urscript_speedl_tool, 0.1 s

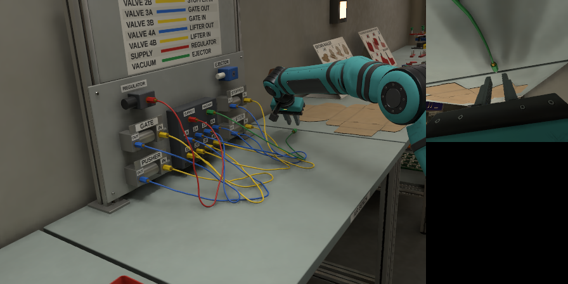R 273 426 1477, 31 78 54, -86 0 50, 23. Camera 472, -2 31 95, 100 7 0

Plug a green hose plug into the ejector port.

speedl(in_tool([0.044, -0.001, 0.051, 0.00, 0.00, 0.00]), a=5)
rq_move(202)
